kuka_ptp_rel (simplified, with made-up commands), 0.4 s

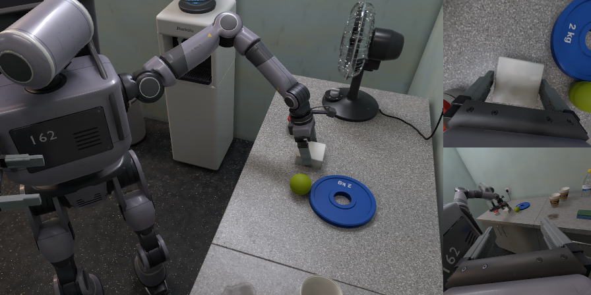R joints 33 34 -7 142 -86 66 3, 314 -74 281, 20 97 -15, 97 -22 -12, 94. L joints 26 114 -59 91 -77 43 30, 296 691 34, 24 23 -94, 71 -70 1, 94. Torso joints 355. Camera 989 41 888, -66 32 -68, 44 90 0

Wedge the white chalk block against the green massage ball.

L: PTP_REL {A1 -0.43, A2 -0.02, A3 0.42, A4 0.15, A5 -0.57, A6 0.33, A7 0.55}
L: GRIP(78.9)
